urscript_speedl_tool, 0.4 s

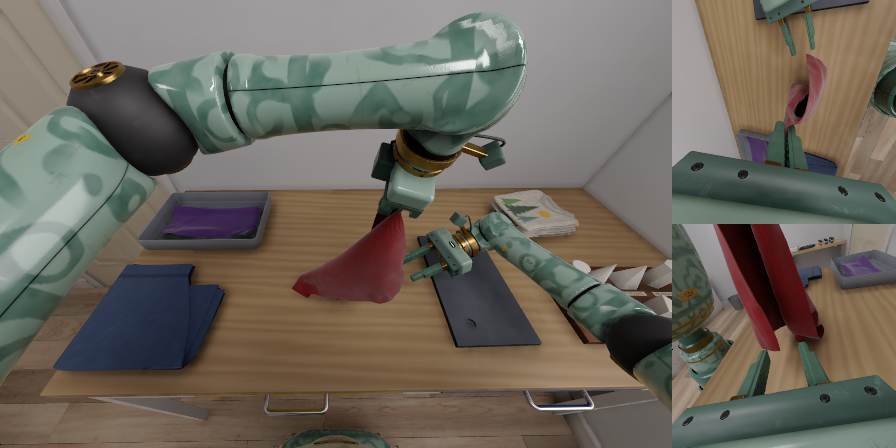R 182 481 317, -90 36 -25, -26 0 96, 41. L 82 252 287, -13 93 34, -23 30 -92, 2. Base. Head 0 46. Camera 598, 0 72 70, 100 0 0

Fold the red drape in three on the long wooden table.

speedl(in_tool([0.000, 0.000, 0.000, 0.00, 0.00, 0.00]), a=5) # right
rq_move(161) # right
speedl(in_tool([0.000, 0.000, 0.000, 0.00, 0.00, 0.00]), a=5) # left
rq_move(243) # left
set_base([0.000, 0.000, 0.000])
set_head([0.00, 0.00])
